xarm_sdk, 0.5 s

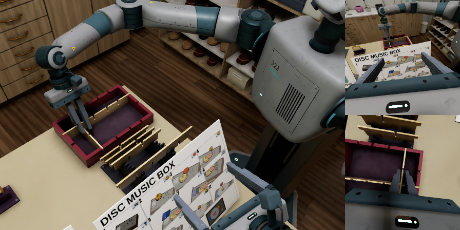R 678 -282 73, -12 38 -92, 96 29 0, 15. L 518 173 320, 1 -86 -51, -99 -8 11, 128. Camera 759 383 906, -35 -54 -77, -88 47 7
right.set_servo_cartesian([677.9, -281.6, 73.1, -179.8, -23.5, 106.6])
right.set_gripper_position(98)
left.set_servo_cartesian([518.1, 172.7, 320.5, 168.0, -58.6, -75.3])
left.set_gripper_position(850)

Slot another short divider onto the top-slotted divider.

right.set_servo_cartesian([646.1, -229.4, 140.2, -180.1, -23.8, 82.0])
left.set_servo_cartesian([517.7, 172.7, 320.6, 168.1, -58.6, -75.4])
